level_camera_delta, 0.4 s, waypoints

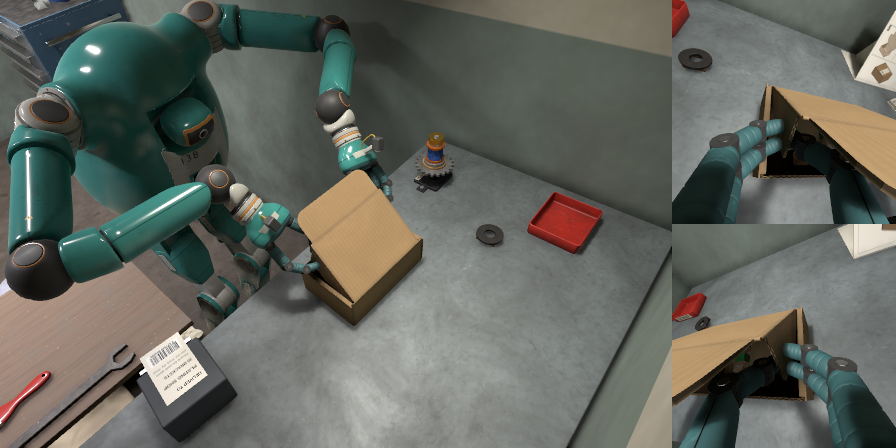R -109 656 525, 70 65 -31, -61 31 -73, 0, tips 0 -7 144, 12 6 144, -12 9 145. L 23 654 658, 35 65 -67, -69 -30 -66, 0, tips 0 9 144, 12 -7 144, -12 -8 146. Base. Camera 1614, -7 72 69, 99 10 0

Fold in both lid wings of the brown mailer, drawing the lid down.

R501501500501500500500t500523486i500487494m500482491 L500501499500499501511t500507501i500492501m500492500 B500500500
